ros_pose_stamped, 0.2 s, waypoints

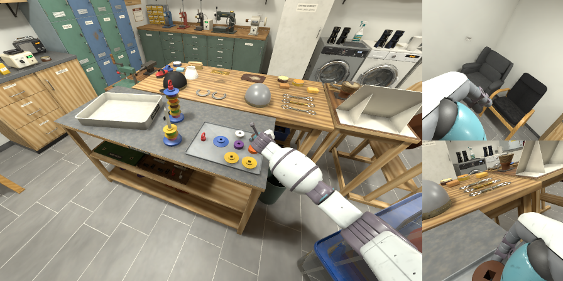R 843 -308 24, 62 23 -75, 36 -93 1, 33, tips 21 20 153, 22 92 155, 9 55 79. L 498 492 619, 70 49 -52, 57 -82 0, 119, tips 21 13 152, 30 -130 154, 6 -130 154. Base. Head -2 45. Camera 158 -3 688, 71 -3 -70, -4 -100 0
right_pose: {position: {x: 0.8432, y: -0.3076, z: 0.0241}, orientation: {x: -0.920, y: -0.172, z: -0.348, w: 0.061}}
right_gripper: {position: 0.0331}
right_thumb: {thumb_x: 0.0214, thumb_y: 0.0202, thumb_z: 0.1531}
right_index: {index_x: 0.0219, index_y: 0.0925, index_z: 0.1548}
right_middle: {middle_x: 0.0085, middle_y: 0.0549, middle_z: 0.0789}
left_pose: {position: {x: 0.4979, y: 0.4920, z: 0.6194}, orientation: {x: -0.831, y: -0.262, z: -0.467, w: 0.149}}
left_gripper: {position: 0.1190}
left_thumb: {thumb_x: 0.0214, thumb_y: 0.0135, thumb_z: 0.1519}
left_index: {index_x: 0.0299, index_y: -0.1296, index_z: 0.1536}
left_middle: {middle_x: 0.0058, middle_y: -0.1301, middle_z: 0.1545}
base: {forward: 0.0000, left: 0.0000, turn_left: 0.000}
head: {pan: -0.038, tilt: 0.779}

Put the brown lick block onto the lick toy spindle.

right_pose: {position: {x: 0.8433, y: -0.3066, z: 0.0471}, orientation: {x: -0.920, y: -0.172, z: -0.348, w: 0.061}}
right_gripper: {position: 0.0179}
right_thumb: {thumb_x: 0.0225, thumb_y: 0.0349, thumb_z: 0.1511}
right_index: {index_x: 0.0237, index_y: 0.0778, index_z: 0.1526}
right_middle: {middle_x: 0.0085, middle_y: 0.0549, middle_z: 0.0788}
left_pose: {position: {x: 0.4979, y: 0.4920, z: 0.6194}, orientation: {x: -0.831, y: -0.263, z: -0.467, w: 0.150}}
